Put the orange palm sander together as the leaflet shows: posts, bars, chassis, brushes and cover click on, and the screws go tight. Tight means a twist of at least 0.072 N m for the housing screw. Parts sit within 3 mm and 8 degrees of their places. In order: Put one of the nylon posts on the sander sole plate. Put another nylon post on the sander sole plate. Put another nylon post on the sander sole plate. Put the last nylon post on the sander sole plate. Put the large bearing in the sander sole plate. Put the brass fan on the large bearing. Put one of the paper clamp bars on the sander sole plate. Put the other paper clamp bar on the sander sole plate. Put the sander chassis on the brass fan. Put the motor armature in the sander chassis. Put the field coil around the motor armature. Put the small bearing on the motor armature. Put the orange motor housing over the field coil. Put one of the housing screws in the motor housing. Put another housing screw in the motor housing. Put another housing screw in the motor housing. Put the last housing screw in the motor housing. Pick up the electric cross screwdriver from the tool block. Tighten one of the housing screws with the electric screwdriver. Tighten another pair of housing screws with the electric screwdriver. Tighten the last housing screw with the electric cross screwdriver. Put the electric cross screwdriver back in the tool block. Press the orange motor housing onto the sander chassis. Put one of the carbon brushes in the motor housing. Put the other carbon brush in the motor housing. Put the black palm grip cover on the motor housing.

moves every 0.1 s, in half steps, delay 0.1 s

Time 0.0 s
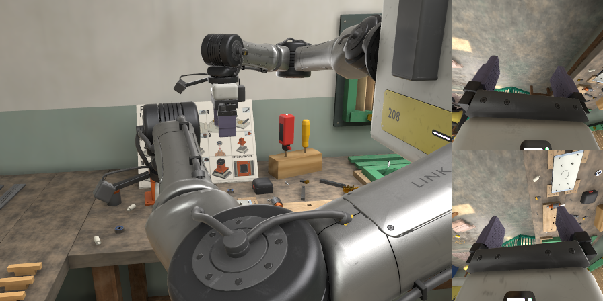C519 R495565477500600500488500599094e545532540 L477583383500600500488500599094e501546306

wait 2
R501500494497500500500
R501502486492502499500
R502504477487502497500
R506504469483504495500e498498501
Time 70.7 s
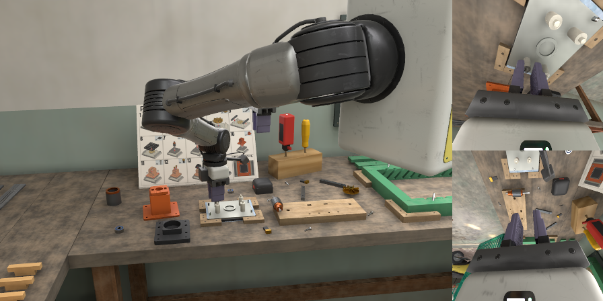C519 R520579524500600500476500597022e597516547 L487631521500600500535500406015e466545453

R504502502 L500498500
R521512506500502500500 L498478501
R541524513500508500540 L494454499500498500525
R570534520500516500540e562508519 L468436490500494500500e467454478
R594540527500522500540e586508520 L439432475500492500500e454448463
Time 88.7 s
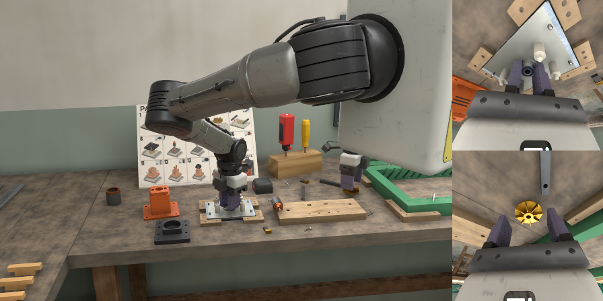C519 R595633546500600500559500581066e660537545 L496636518497600504569505428023e467546454

L500504497
hold
hold
L501512494499486498500
L501518492499478498500
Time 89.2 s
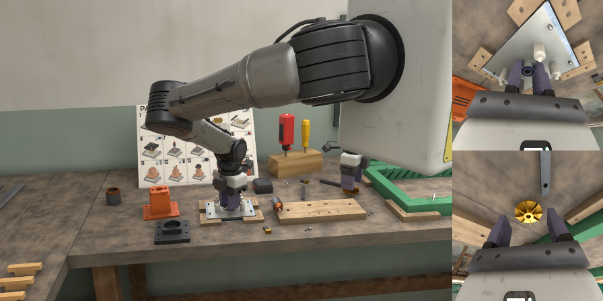C519 R595633546500600500559500581066e660537545 L496636518497600503572505430023e467546454

L501526489497508500500e506508501
L500530487497540503500e508504506
L499530486497524503500e506512501
L500528484498492501500e503516497
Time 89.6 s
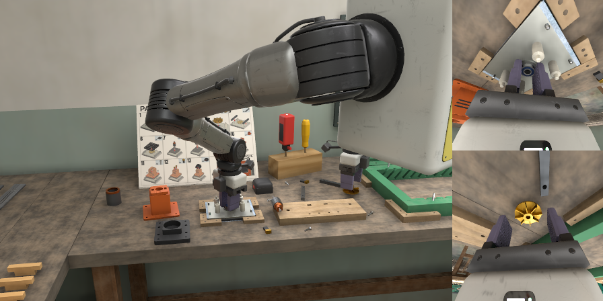C519 R595633547500600500559500581066e660537545 L496636518498600503564504423023e468546455

L500518490501484502500
L501508494
L499506496
hold
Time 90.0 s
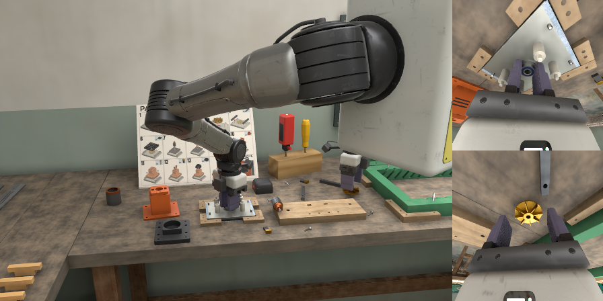C519 R595633546500600500559500581066e661537545 L496636518497600503569504427023e467546455

hold
R500512500
R501526502503500500500
R501528502
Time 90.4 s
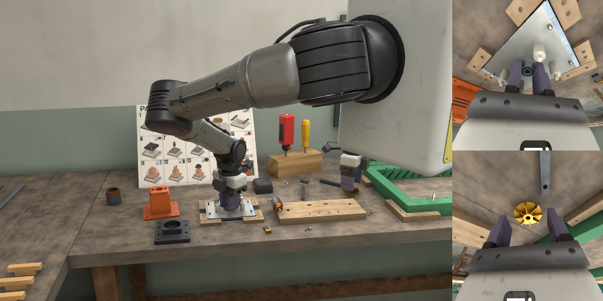C519 R596635547500600501559500580066e660539545 L496636518497600503569504427023e467546455

R500524500
R499516498
R499508498498500501460 L499506496500498500510
R502504499498500501460 L499506496500498500509
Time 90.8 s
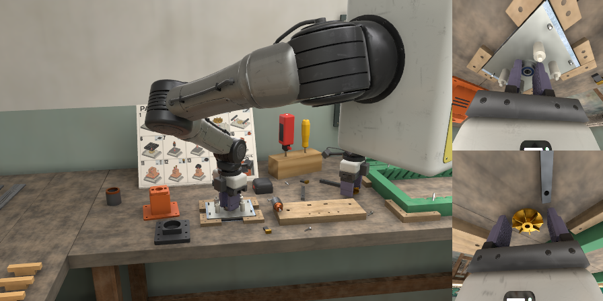C519 R595639547499600501559500581066e659541545 L496636518497600503569504428023e467546455

R502502499500500500460
hold
hold
R502500499500500500460
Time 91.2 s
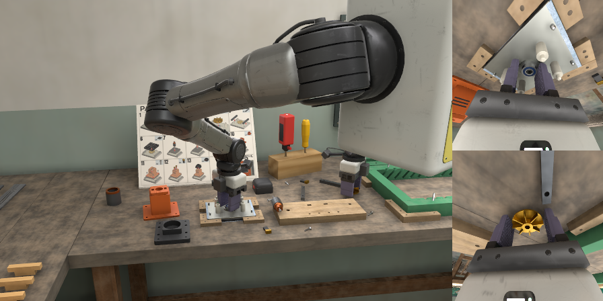C519 R595639547499600501559500581052e659541545 L496636518497600503569504428032e467546454

R502500499500500500490
R502500499500500500490
R500496497500500500490 L502502496
R499478498 L502484496
R490456498500496500500 L502460496
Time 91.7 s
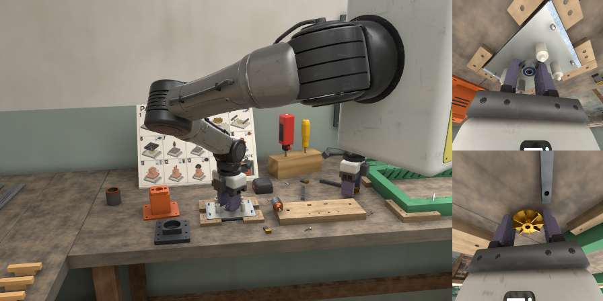C519 R596638547499600501559500581051e660540545 L496636517497600503569504428032e467545454

R460442492500490500500e483474511 L498438501
R425440481500484500500e452476521 L488428502
R398452472500480500500e422488525 L459434497
R385464467499476498500e402500523 L427448490497500500500
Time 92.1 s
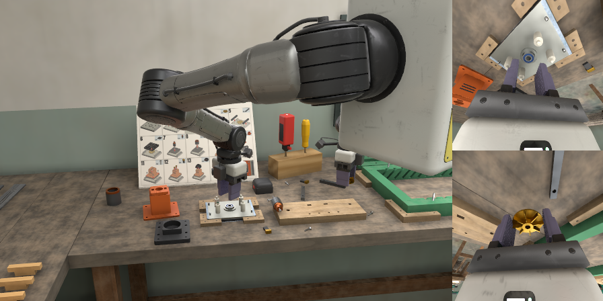C519 R585627544499600501552500585051e651536549 L494623517497600503569504428032e461536451

R379474465499476498500e390506517 L402466487496500498500
R377480466500476500500e382504511 L385480488496500495500
R376484464501474502500 L383488487
R377488463500474500500 L393492486497500497500
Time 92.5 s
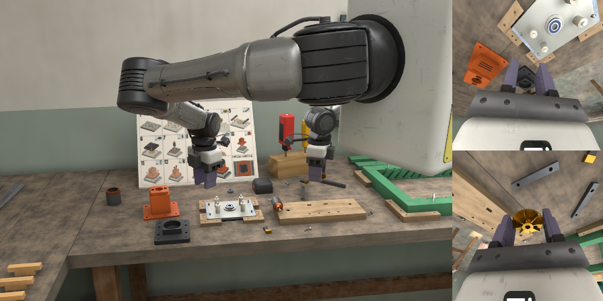C519 R559621536500600500535500594051e626537551 L473616515499600501569501428032e454533442

R376494464500474500500 L419494489
R377496466500474500500e383506477 L445492493
R379500465498474501500e384506468 L475494497
R377504466498474501500 L492498499
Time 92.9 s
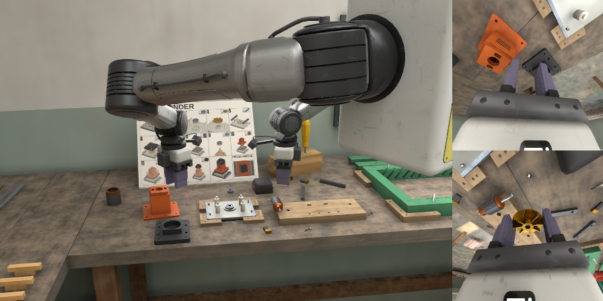C519 R532620528500600500516500599051e600539545 L457614512500600500569500428032e452533439

R377510466500476500500
R381516465501476502500
R392526469501478502500
R413538475501482502500
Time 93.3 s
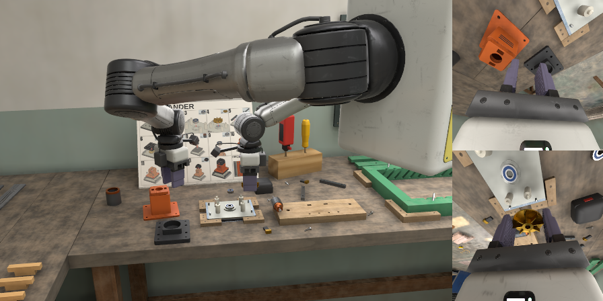C519 R506623520500600499498501600051e577545532 L456614512500600500569500428032e452533439

R449540488501488502500
R482536497e474520472
R500524503
R501512504
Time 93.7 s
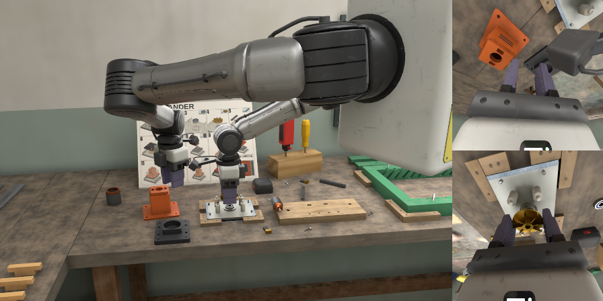C519 R496630517500600500490500600051e570550524 L457614512500600500569500428032e452533439

R500504503500500500500
hold
hold
R502502499
R500504500501500502500
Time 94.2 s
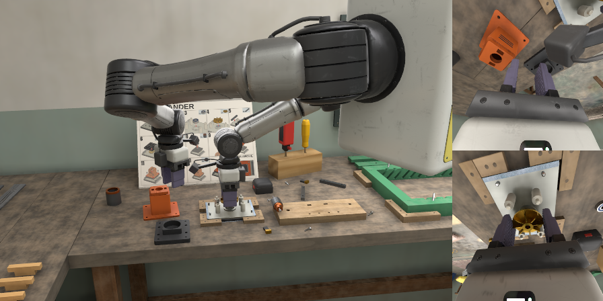C519 R496631518500600500490500600051e570550524 L457614512500600500569500428032e452533439

R501506502
R501506502
R500508500
R499508498
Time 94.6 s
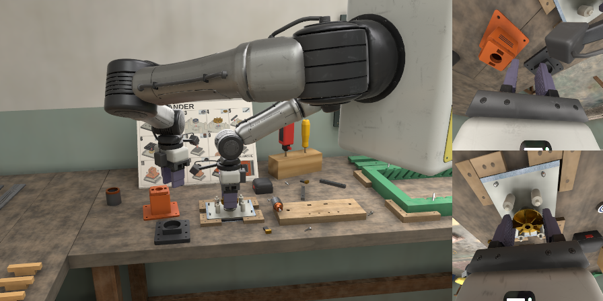C519 R496633518499600500490499600051e570551523 L457614512500600500569500428032e452533439

R500510500
R501512502
R503514500
R503514497
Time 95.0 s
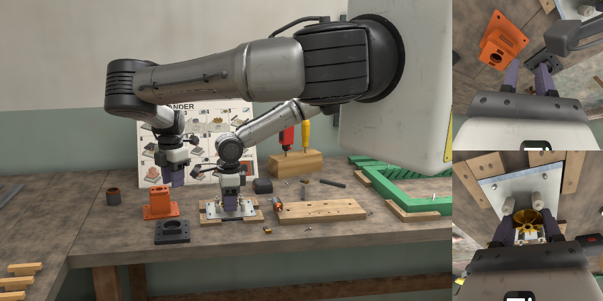C519 R496635518499600500490500600051e570553522 L457614512500600500569500428032e452533439

R502508499
R502504499
R500502500
hold
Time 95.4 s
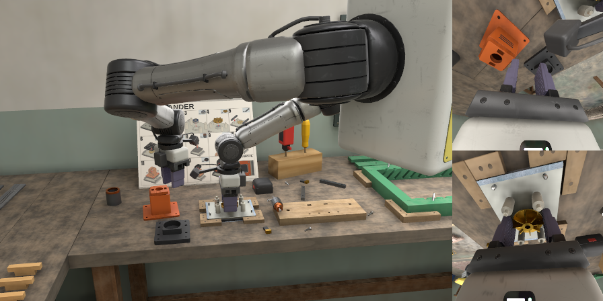C519 R496635518499600500490500600051e570553522 L457614512500600500569500428032e452533439

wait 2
R502502499500500500510 L500500500
R502502499500500500508
hold
R500502500
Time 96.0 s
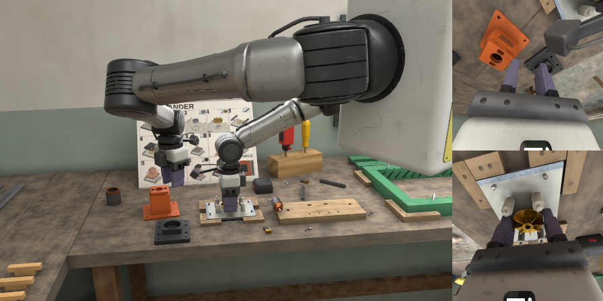C519 R497636518499600500491500600059e570553522 L457614512500600500569500428032e452533439

R500488500
R500464500
R511448507500504500467
R531446519500510500500e532460546
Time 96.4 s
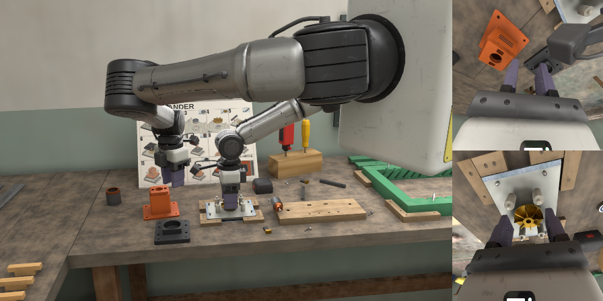C519 R497629518499600500492500600050e572549526 L457614512500600500569500428032e452533439

R563454534499516498500e558456561
R593464548499522498500
R611474557499524498500
R616482560499526498500
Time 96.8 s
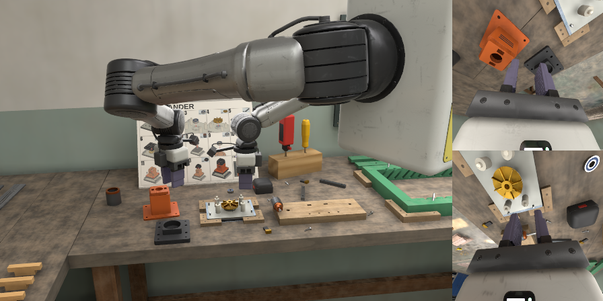C519 R515621528499600500506500600026e589541540 L457614512500600500569500428032e452533439

R616490560500528500500e613476550
R618496559500528500500e612478540
R618500559499528498500e612484530
R616502560499528498500e610486521
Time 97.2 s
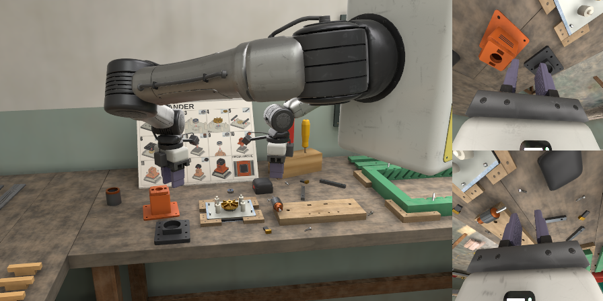C519 R543619542500600500530500596026e613537549 L457614512500600500569500428032e452533439

R615504559499528498500e608490513
R615508559500526500500e607490505
R615516559500526500500e601496498
R615522559499526498500e595494493
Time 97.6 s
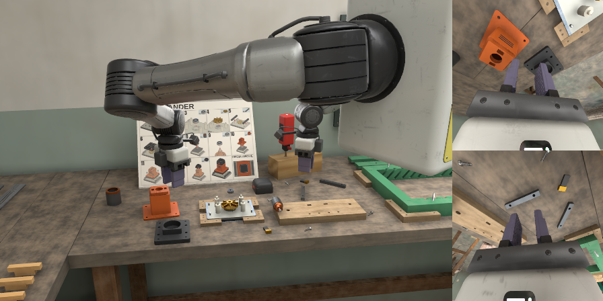C519 R568622555500600500548500588026e637535551 L457614512500600500569500428032e452533439

R605530554499524498500
R590540548500522500500
R563548534500516500500
R530548514500508500500
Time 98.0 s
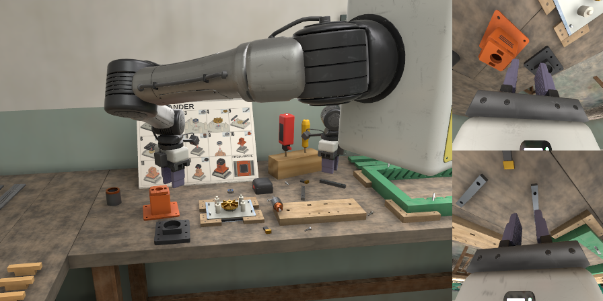C519 R585629564500600499559501580026e650537548 L457614512500600500569500428032e452533439

R505536503
hold
hold
R500498500502502499500
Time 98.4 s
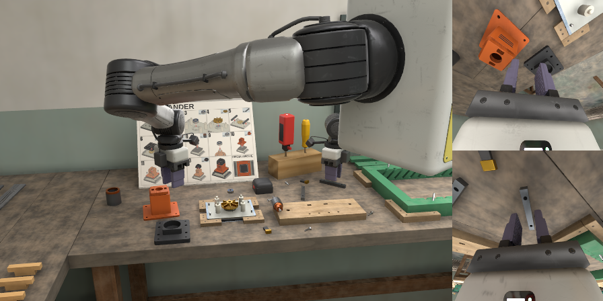C519 R585634564500600499560501580026e649540548 L457614512500600500569500428032e452533439

R500500500
R500500500500500500500
R501506502
R500516503
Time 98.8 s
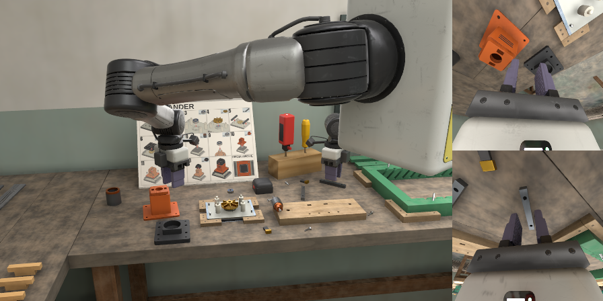C519 R585634564500600500561500579026e649540548 L457614512500600500569500428032e452533439

R498524501
R500524500
R500518500
R500508500
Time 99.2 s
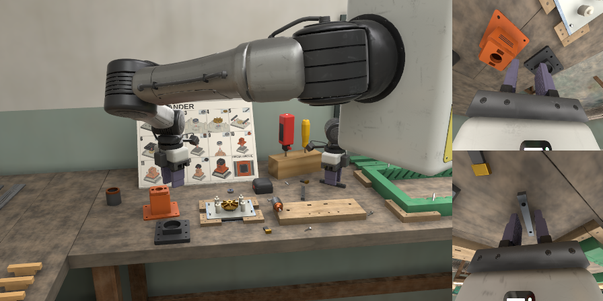C519 R585639565500600500561500580026e647543548 L457614512500600500569500428032e452533439

R500504500501502502474
hold
R500500500500500500500
hold
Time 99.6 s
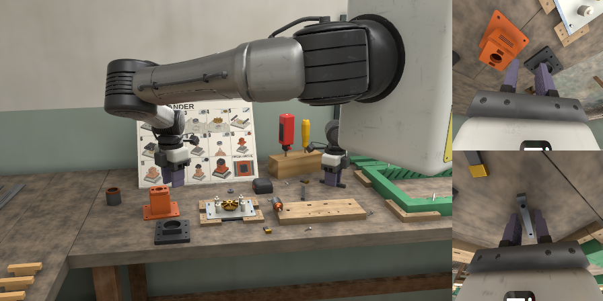C519 R585640565500600500561500579022e648543547 L457614512500600500569500428032e452533439

hold
hold
hold
hold
R500488500
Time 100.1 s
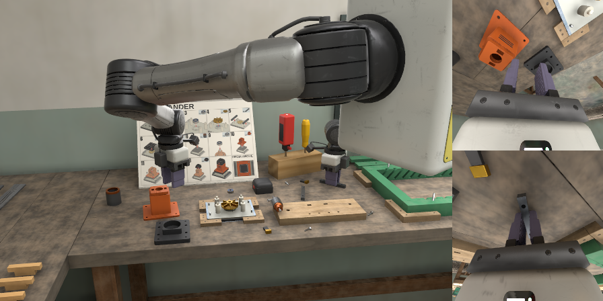C519 R585639565500600500561500579011e647543547 L457614512500600500569500428032e452533439

R499466498500502500500e511476504
R481444490500508500500e503468507
R452432472500518500500e488468510
R422434455500526500500
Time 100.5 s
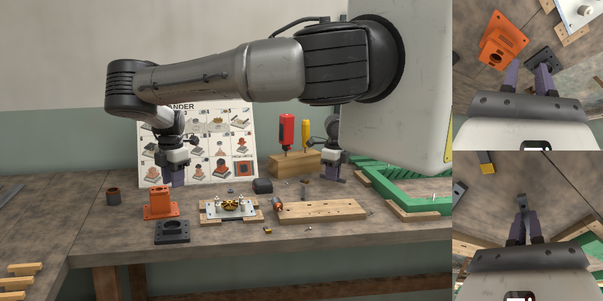C519 R583631563499600500565500576011e648537549 L457614512500600500569500428032e452533439

R404448442499530498500
R396462435499532498500
R392472433500532500500e413502507
R392480433498534501500e403504501
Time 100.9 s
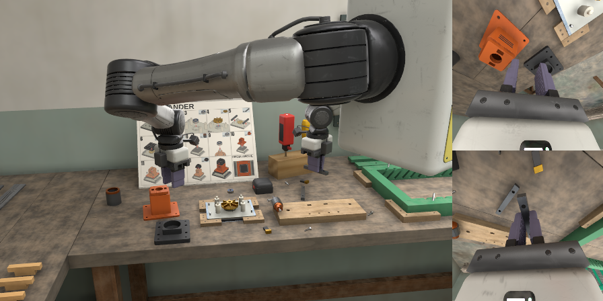C519 R562620550500600500580500560011e632537551 L457614512500600500569500428032e452533439

R390484435498534501500
R390492432500534500500
R390498432500534500500
R390502432498534501500e394522471
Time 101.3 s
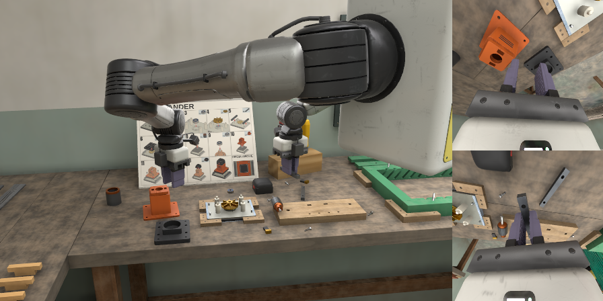C519 R538618535500600500593500538011e610541548 L457614512500600500569500428032e452533439

R392510433498532501500e392522462
R404522442500528500500
R422538452501524502500
R451546468501518502500
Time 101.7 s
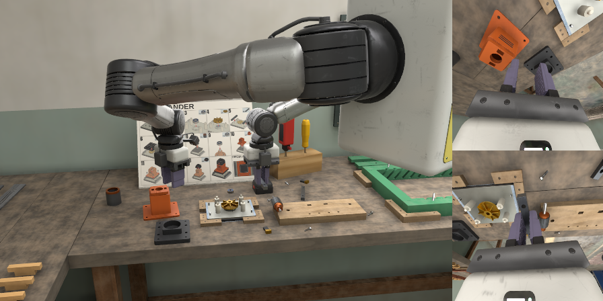C519 R516621522500600500599500516011e589547538 L456614512500600500569500428032e452533439

R479542486
R496532501
R503518503500500500500
R501508502
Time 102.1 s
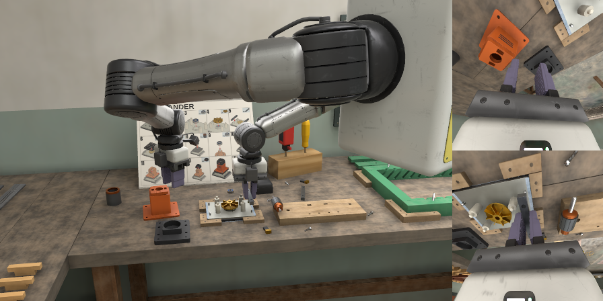C519 R512629519500600500600500510011e586552534 L457614512500600500569500428032e452533439

hold
hold
hold
R501504502
R501508504
